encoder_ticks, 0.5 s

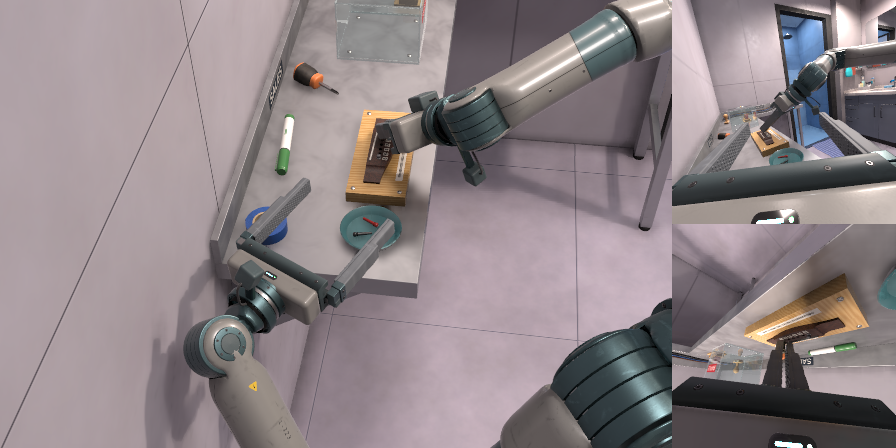R joints 98 -1 -106 91 -137 74 -79, 737 148 51, 78 10 -62, -10 99 4, 6. L joints 9 31 26 113 -67 75 -48, 541 317 124, 47 -88 8, -88 -47 0, 128. Torso joints 560. Camera -264 670 1014, 64 -27 -72, -43 -90 -4
3159,2040,840,3081,493,2888,1148,6,2150,2396,2348,3332,1289,2898,1497,128,560

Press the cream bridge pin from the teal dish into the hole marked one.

3159,2036,853,3055,545,2884,1120,0,2150,2396,2348,3332,1289,2898,1497,128,560
